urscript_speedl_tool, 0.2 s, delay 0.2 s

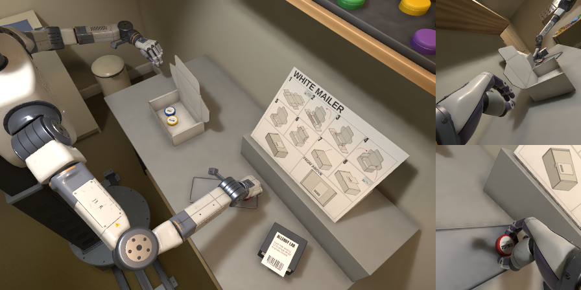R 107 979 449, 0 100 0, 72 0 70, 52, tips 15 12 124, 24 80 125, 6 79 125, -10 40 66, -21 39 60. L -280 863 1052, 51 77 -39, -61 64 47, 3, tips 15 -38 124, 23 -56 125, 7 -56 125, -10 -40 66, -22 -39 59. Base. Camera 997, 0 82 57, 100 0 0

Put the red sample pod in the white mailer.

speedl(in_tool([0.000, 0.000, 0.000, 0.00, 0.00, 0.00]), a=5) # right
rq_move(168) # right
set_thumb([-0.005, -0.014, 0.000]) # right
set_index([0.001, -0.011, 0.000]) # right
set_middle([0.000, 0.016, 0.001]) # right
set_ring([0.000, 0.000, 0.000]) # right
set_little([0.000, 0.000, 0.000]) # right
speedl(in_tool([0.000, 0.000, 0.000, 0.00, 0.00, 0.00]), a=5) # left
rq_move(246) # left
set_thumb([0.000, 0.000, 0.000]) # left
set_index([0.000, 0.000, 0.000]) # left
set_middle([0.000, 0.000, 0.000]) # left
set_ring([0.000, 0.000, 0.000]) # left
set_little([0.000, 0.000, 0.000]) # left
set_base([0.000, 0.000, 0.00])
